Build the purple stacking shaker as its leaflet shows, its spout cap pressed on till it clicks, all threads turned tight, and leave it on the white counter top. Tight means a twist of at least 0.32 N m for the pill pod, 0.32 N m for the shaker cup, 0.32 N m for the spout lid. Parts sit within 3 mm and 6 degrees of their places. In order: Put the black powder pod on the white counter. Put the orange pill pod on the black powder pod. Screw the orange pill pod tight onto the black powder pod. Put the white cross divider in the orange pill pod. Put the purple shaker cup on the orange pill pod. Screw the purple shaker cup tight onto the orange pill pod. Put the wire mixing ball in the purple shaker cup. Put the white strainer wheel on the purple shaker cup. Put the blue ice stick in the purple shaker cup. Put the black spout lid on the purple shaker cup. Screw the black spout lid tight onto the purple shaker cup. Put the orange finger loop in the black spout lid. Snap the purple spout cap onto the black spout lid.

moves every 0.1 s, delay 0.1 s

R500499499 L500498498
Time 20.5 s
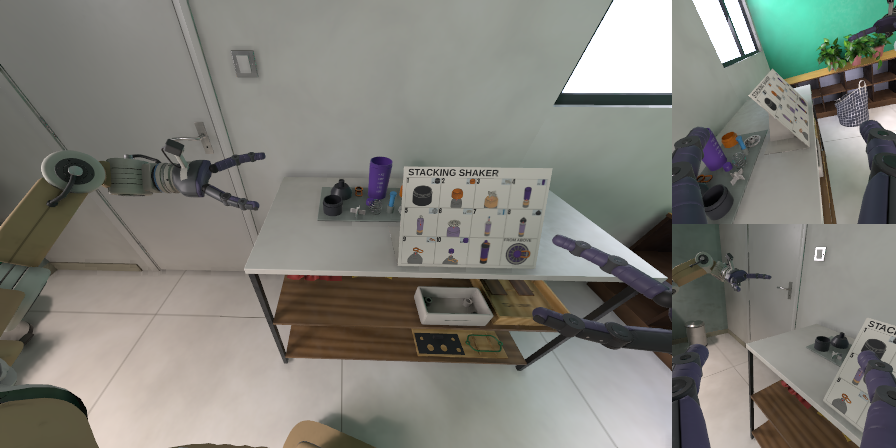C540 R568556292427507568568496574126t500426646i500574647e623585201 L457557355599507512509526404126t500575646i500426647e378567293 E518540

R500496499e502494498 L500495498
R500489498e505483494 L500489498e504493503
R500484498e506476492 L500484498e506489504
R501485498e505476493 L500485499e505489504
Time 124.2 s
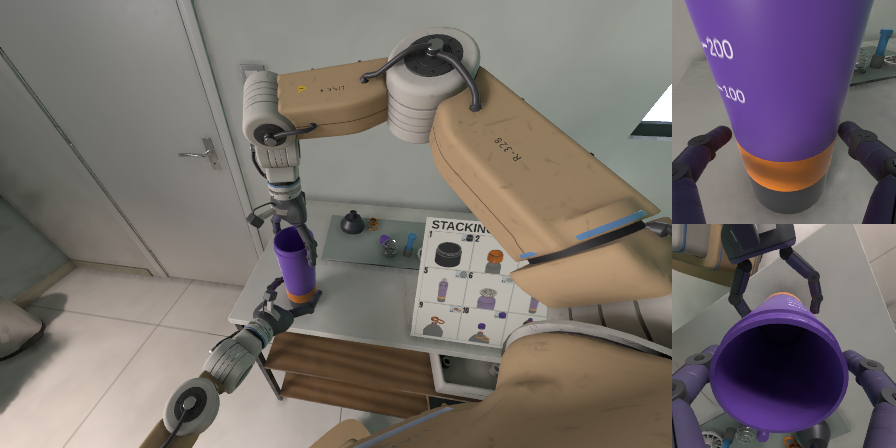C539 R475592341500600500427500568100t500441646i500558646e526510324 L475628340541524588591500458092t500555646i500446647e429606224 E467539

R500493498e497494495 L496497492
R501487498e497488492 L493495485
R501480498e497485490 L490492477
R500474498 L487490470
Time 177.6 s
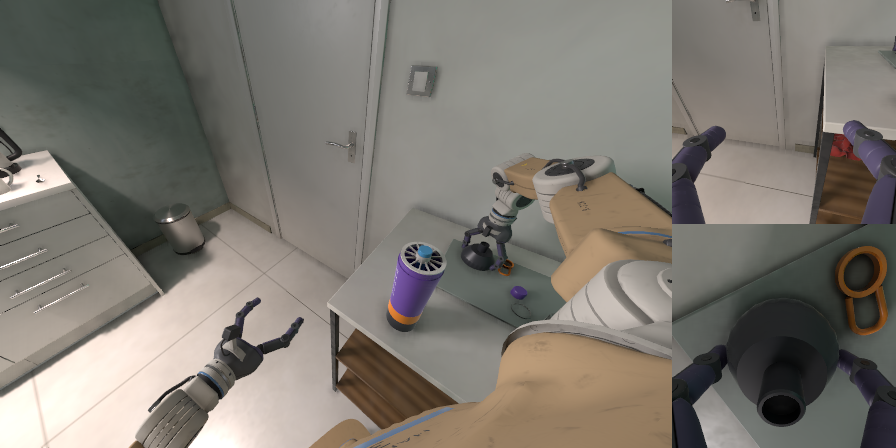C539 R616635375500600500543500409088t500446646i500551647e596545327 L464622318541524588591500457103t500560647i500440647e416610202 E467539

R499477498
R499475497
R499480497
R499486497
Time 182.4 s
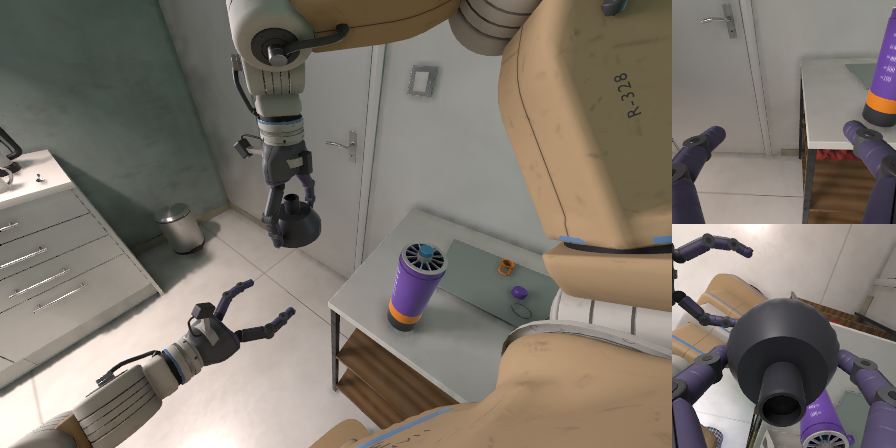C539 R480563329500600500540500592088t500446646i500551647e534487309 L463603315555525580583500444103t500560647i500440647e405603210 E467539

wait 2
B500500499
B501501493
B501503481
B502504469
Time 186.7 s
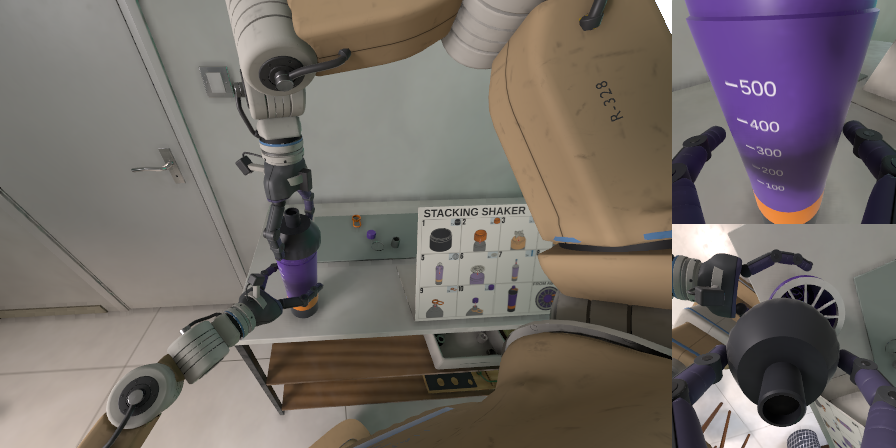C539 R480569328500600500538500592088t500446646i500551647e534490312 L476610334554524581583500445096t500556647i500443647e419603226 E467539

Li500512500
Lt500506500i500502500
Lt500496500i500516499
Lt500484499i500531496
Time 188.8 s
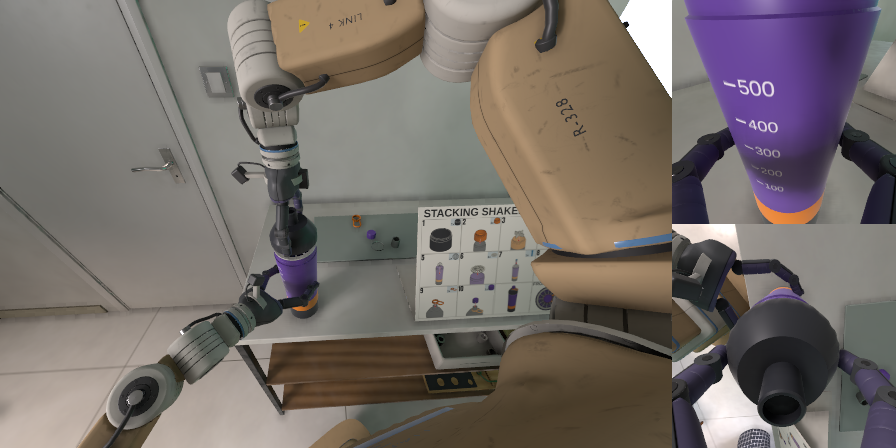C539 R477576336501600499509501600088t500446646i500551647e528493313 L476610334554525581583500445077t500549646i500456647e419603225 E467539

R500508499
R500507498
R501506498
R501505499
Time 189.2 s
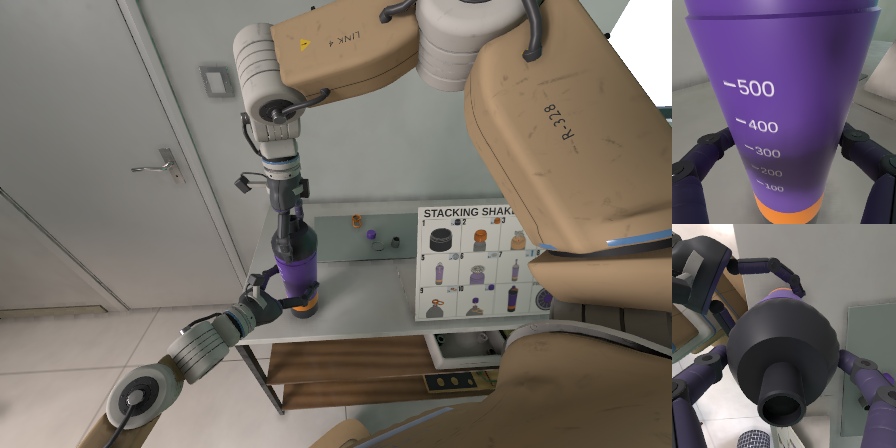C539 R477580336501600499508501600088t500446646i500551647e528495315 L476610334554525581583500445077t500549646i500456647e419603225 E467539

R501503499
R501502499
hold
hold
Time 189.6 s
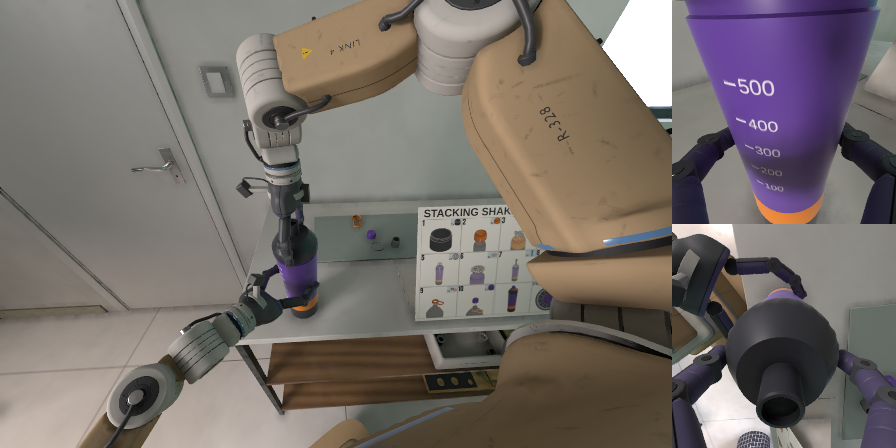C539 R477581336501600499508501600088t500446646i500551647e528496315 L476610334554525581583500445077t500549646i500456647e419603226 E467539

R501501499500511500500
R501501499500524500500
R501500499500538500500
R501501499500549500500
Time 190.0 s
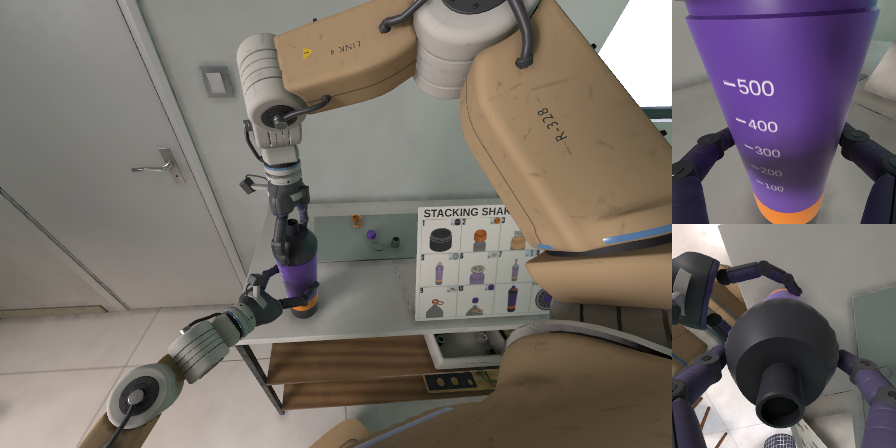C539 R477581336500600499541501591088t500445646i500551647e529497317 L476610334554525581583500445077t500549646i500456647e419603226 E467539

R501501498500553500500
R501500498500555500500
R501500498500555500500e498507505
R501501498500554500500e498503502
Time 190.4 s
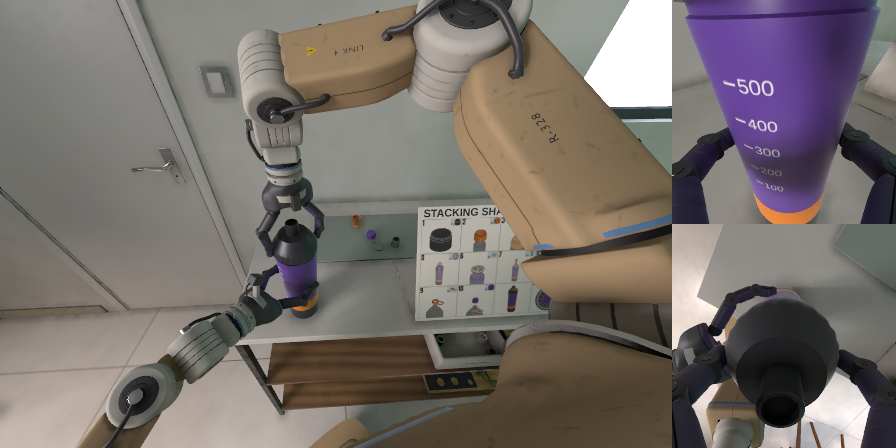C539 R477582336499600499594501533088t500446646i500551647e530501320 L476610334554525581583500445077t500549646i500456647e419603226 E467539

R501500498500554500500e498502501
R500500498500555500500e498502500
R500500499500554500500e498503501
R500500499500554500500e498501500
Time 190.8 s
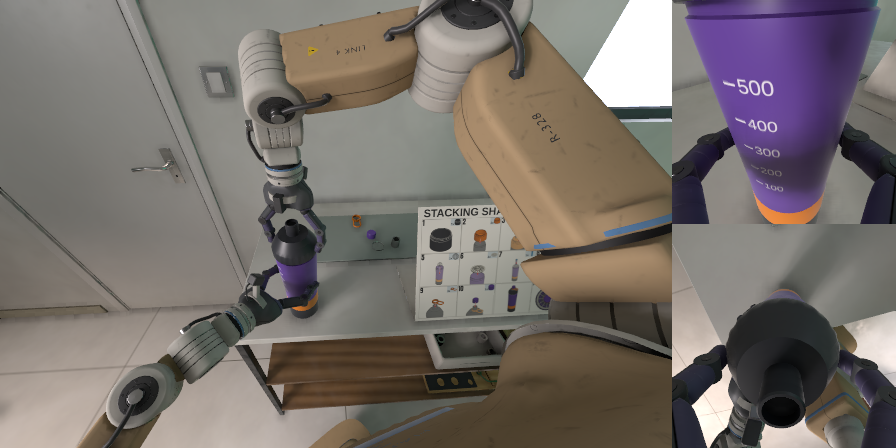C539 R477582335499600500589501454088t500446646i500551647e530501320 L476610334554525581583500445077t500549646i500456647e419603226 E467539

R500500499500554500500
R500500499500553500500e497502500
R500500499500554500500e498499498
R500500499500555500500
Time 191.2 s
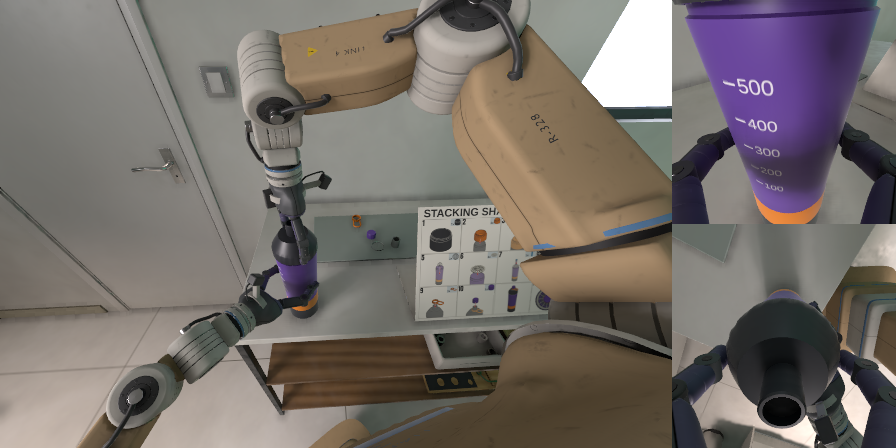C539 R477582335499600500527500404088t500446646i500552647e530501320 L476610334554525581583500445077t500549646i500456647e419603226 E467539

R500500499500555500500e497502500
R500500499500555500500e497500498
R500500499500554500500e497501499
R501500500500553500500e496501499
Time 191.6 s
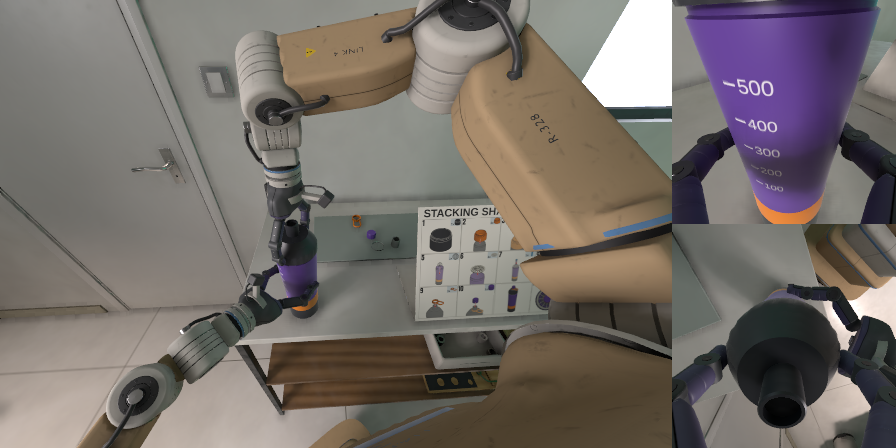C539 R477582335499600501448500415088t500446646i500551647e529501320 L476610334554525581583500445077t500549646i500456647e419603226 E467539

R501500500500554500500
R500500499500553500500e496502499
R500500500500554500500e496498497
R501500500500554500500e496501499
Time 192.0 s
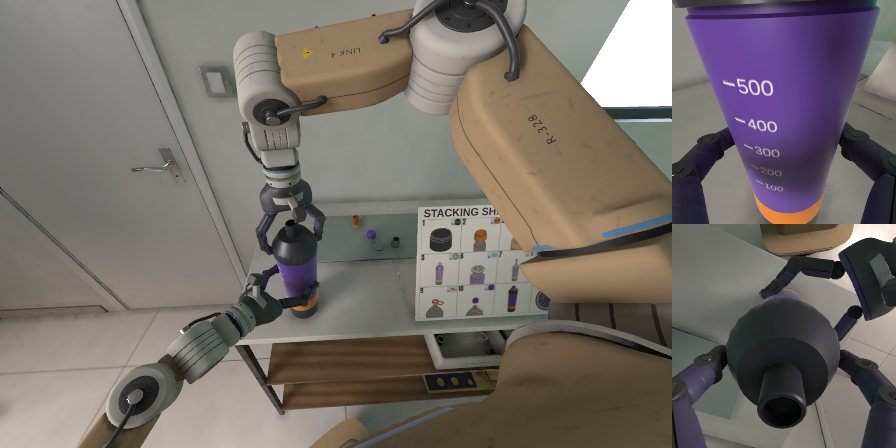C539 R477582336500600501402500480088t500446646i500551647e529501320 L476610334554525581583500445077t500549646i500456647e419603226 E467539

R501500500500555500500e497502500
R501500499500553500500
R501500499501543500500e497501499
R501500499500530500500t500521500i500468497
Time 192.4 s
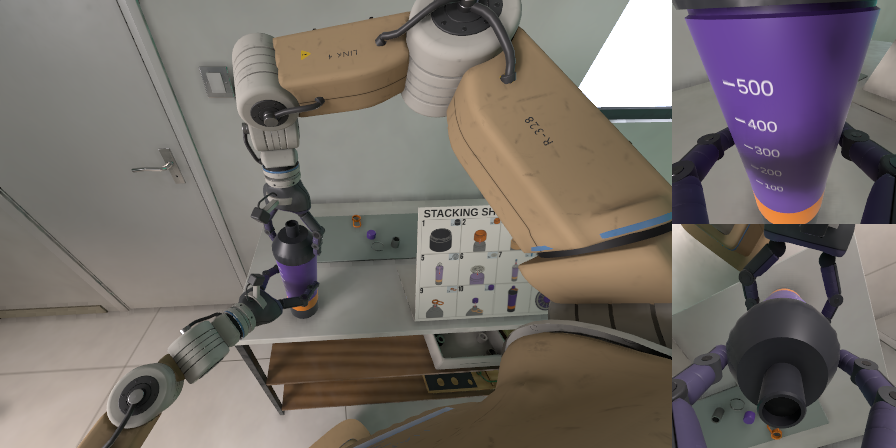C539 R477582336501600501415501552088t500446646i500551647e528501319 L476610334554524581583500445077t500549646i500456647e419603226 E467539

R501500499500517500500t500507500i500489500
Rt500499500i500501500
Rt500497500i500503500
R501499499t500496500i500505500
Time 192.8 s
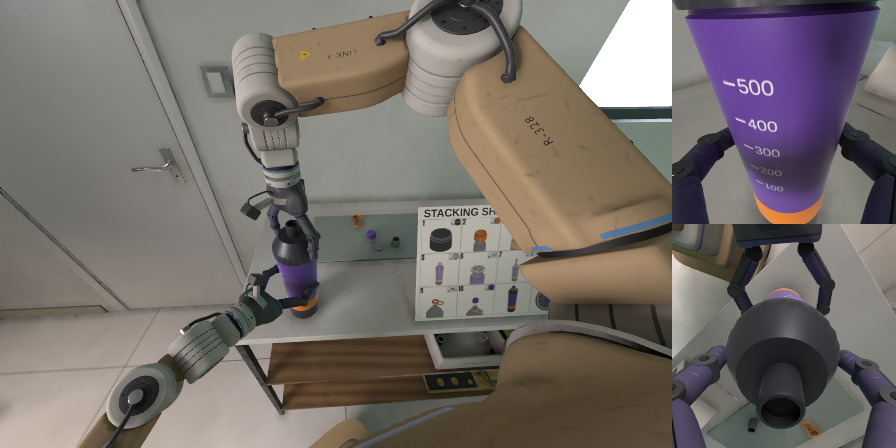C539 R477582336501600500423501564093t500443646i500553646e528501320 L476610334554525581583500445077t500549646i500456647e419603226 E467539

Rt500492500i500510500
Rt500495500i500507500
Rt500498500
Rt500501500
hold
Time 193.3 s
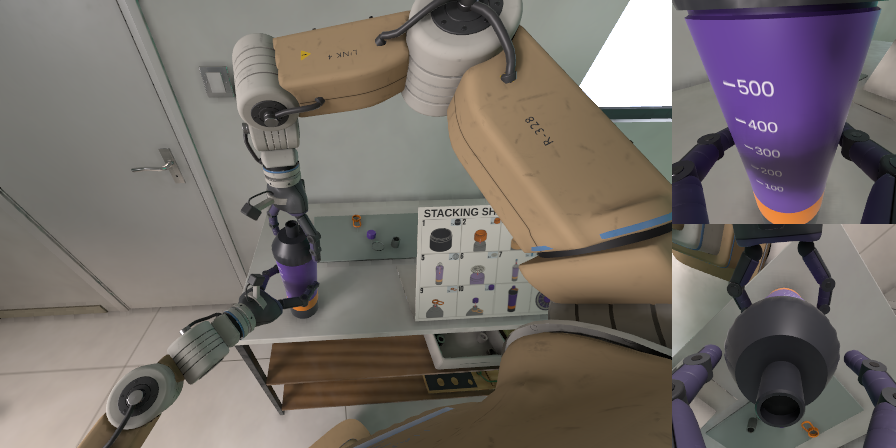C539 R477582336501600500423501564107t500438646i500561647e528501320 L476610334554525581583500445077t500549646i500456647e419603225 E467539

R500499499500498500500
R500499498500490500500
R500499498500479500500
R500498498500466500500e499493494
